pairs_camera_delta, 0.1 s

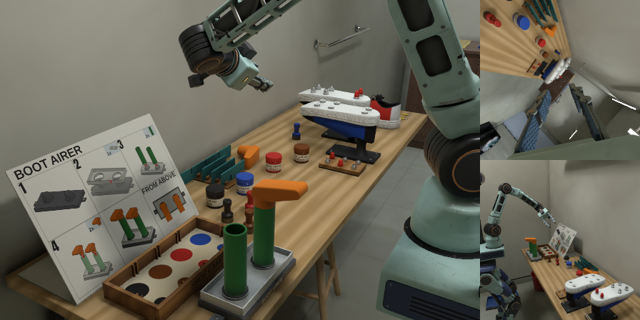R 42 -195 1106, 39 1 92, -59 -77 26, 47. Base. Camera 663, 0 -91 -41

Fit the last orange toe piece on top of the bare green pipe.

position x=-4 y=-19 z=+49 rotation rx=-4.4 ry=-1.7 rz=-3.6 | base forward=+0 left=+0 turn_left=+0.0
